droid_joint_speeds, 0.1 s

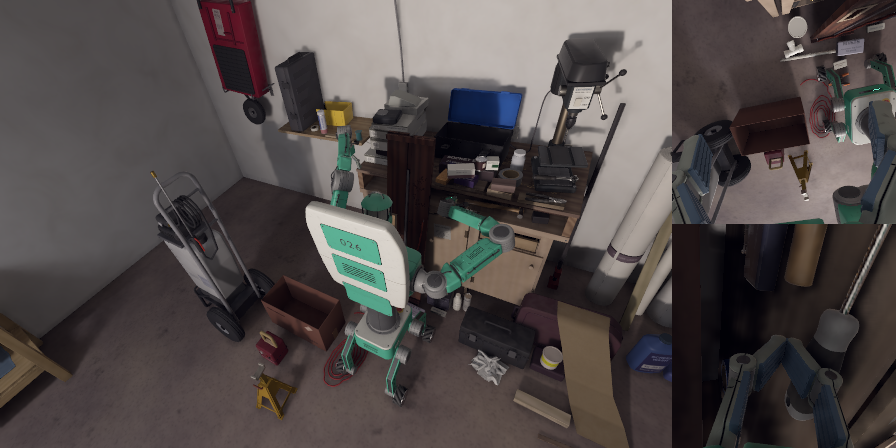R joints 110 36 77 109 41 67 -5, 652 -166 42, 89 4 -46, -46 -2 -89, 0. L joints 156 -9 -39 64 22 -101 -30, 479 406 269, 0 0 -100, 0 -100 0, 116. Torso joints 11. Base. Camera -894 -590 1332, 57 50 -66, 53 -83 -16

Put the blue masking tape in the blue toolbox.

[0.04, 0.34, -0.08, 0.12, -0.01, -0.19, -0.14, 1.00, 0.00, 0.00, 0.00, 0.00, 0.00, 0.00, 0.00, 0.00, 0.000, 0.000, 0.000, 0.00]
